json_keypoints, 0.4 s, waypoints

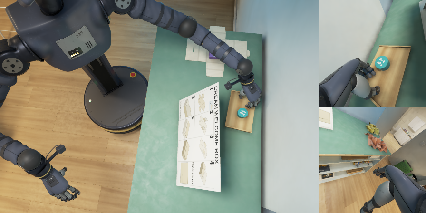R 508 -339 148, 0 0 -100, 100 0 0, 96, tips 15 -12 123, 21 106 124, 4 106 125, -13 107 122, -28 104 102. L 622 538 27, 0 0 -100, -100 -9 0, 32, tips 15 -23 125, 21 -71 126, 4 -70 126, -13 -71 122, -28 -72 109. Base. Camera 715 38 1121, -27 11 -96, 54 84 -5
{"right": {"points": [508.5, -339.2, 267.6, 450.1, -338.9, 147.7, 566.1, -338.7, 147.4], "thumb": [14.9, -11.9, 123.1], "index": [21.1, 105.6, 124.2], "middle": [3.9, 106.2, 125.3], "ring": [-12.6, 106.7, 121.6], "little": [-28.2, 104.3, 102.2]}, "left": {"points": [621.9, 538.4, 147.3, 595.9, 536.1, 27.3, 647.8, 540.7, 27.3], "thumb": [15.2, -23.1, 124.8], "index": [21.1, -70.6, 125.8], "middle": [4.1, -69.9, 125.5], "ring": [-12.8, -71.2, 121.8], "little": [-27.9, -72.4, 109.2]}, "base": [0.0, 0.0, 0.000]}

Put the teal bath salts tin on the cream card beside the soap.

{"left": {"points": [622.1, 540.5, 163.1, 587.9, 535.2, 43.2, 656.1, 541.2, 43.0], "thumb": [15.3, -11.5, 124.8], "index": [21.1, -81.6, 125.9], "middle": [4.1, -81.9, 125.5], "ring": [-12.8, -82.2, 121.8], "little": [-26.9, -83.4, 109.2]}}
